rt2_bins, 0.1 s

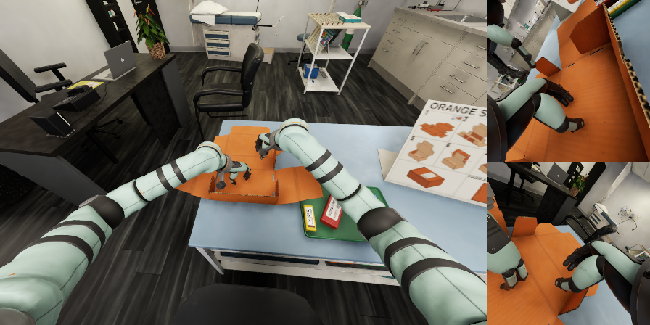R 596 -18 97, 3 18 -98, 93 36 9, 25, tips 13 20 105, 17 58 106, 3 58 106. L 523 54 15, 0 0 -100, -57 82 0, 36, tips 13 -15 104, 18 -64 105, 3 -64 105. Base. Head 4 40. Camera 164 7 542, 65 6 -76, 8 -100 -1

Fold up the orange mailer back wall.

0 130 123 129 121 126 140 173 128 128 128 128 128 128 128 128 128 128 128 128 128 128 128 142 128 128 128 127 128 128 128 128 128 128 128 128 128 128
